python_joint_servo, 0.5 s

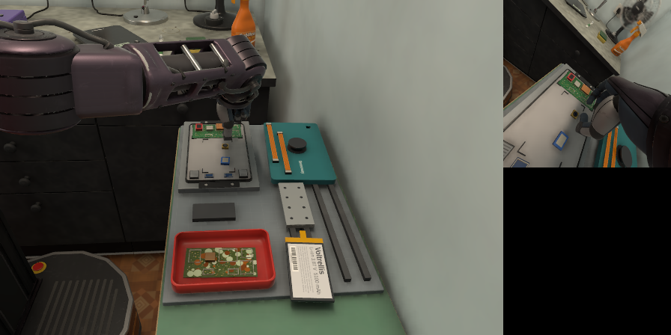R joints 91 32 -101 75 124 -57 -59, 545 -52 934, 0 -1 -100, 0 100 -1, 10, tips 14 23 91, 15 55 91, 5 37 62, -8 34 55, -18 33 50. Torso joints 650. Base. Camera 520 -646 1317, 10 78 -61, 99 -9 5
arm.servo_j([1.581, 0.552, -1.763, 1.305, 2.173, -0.997, -1.028])
arm.gripper.move(0.010)
arm.move_thumb(0.014, 0.023, 0.091)
arm.move_index(0.015, 0.055, 0.091)
arm.move_middle(0.005, 0.037, 0.062)
arm.move_ring(-0.008, 0.034, 0.055)
arm.move_little(-0.018, 0.033, 0.050)
torso.move(0.650)
base.move(0.000, 0.000, 0.000)

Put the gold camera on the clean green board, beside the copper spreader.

arm.servo_j([1.536, 0.559, -1.780, 1.319, 2.129, -0.924, -0.985])
